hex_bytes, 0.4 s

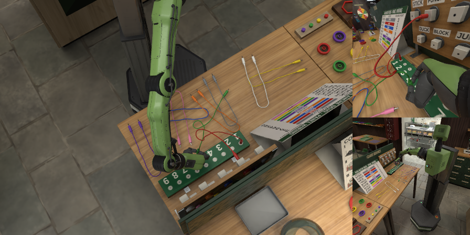R -3 1617 474, 12 81 58, 93 11 -34, 1, tips 18 35 107, 19 57 108, 7 45 62, -11 43 56. Base. Camera 2512, -5 93 36, 100 6 0

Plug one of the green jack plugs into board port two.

8FEBB788A5EC86E7C3FFF7FF8007FC8008008008008008008008007F2800800800
